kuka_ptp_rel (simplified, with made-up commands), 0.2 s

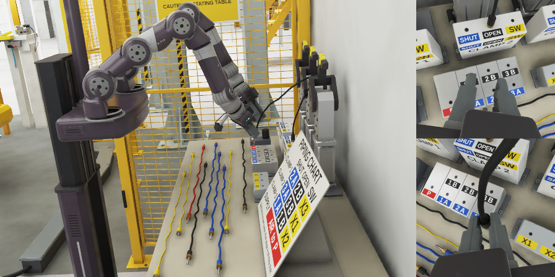R joints -13 55 -2 107 -55 -23 39, 551 0 189, 43 44 -79, 57 -81 -13, 14. L joints 1 50 0 106 -61 -17 39, 583 141 208, 51 -24 -82, -41 -91 1, 25. Torso joints 876. Base. Camera 521 -1586 702, -8 95 -31, 99 6 -8

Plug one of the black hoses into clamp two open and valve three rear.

R: PTP_REL {A1 -1.76, A2 4.38, A3 2.09, A4 -5.28, A5 11.80, A6 -2.48, A7 -11.69}
R: GRIP(0.0)
L: PTP_REL {A1 0.93, A2 -4.62, A3 -5.14, A4 9.01, A5 -23.38, A6 3.11, A7 22.19}
